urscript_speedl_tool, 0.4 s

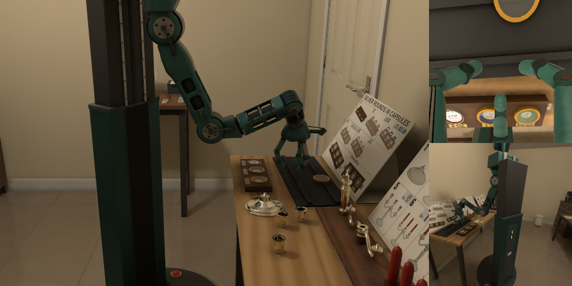R 277 539 1378, -1 100 0, -53 0 -85, 56, tips 0 -36 153, 32 18 152, -32 18 152. Base. Camera 602, 0 32 95, 100 0 0

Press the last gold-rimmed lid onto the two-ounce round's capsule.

speedl(in_tool([0.183, -0.063, 0.033, 0.00, 0.00, 0.00]), a=5)
rq_move(157)
set_thumb([0.000, 0.000, 0.000])
set_index([0.000, 0.000, 0.000])
set_middle([0.000, 0.000, 0.000])
set_base([0.000, 0.000, 0.000])
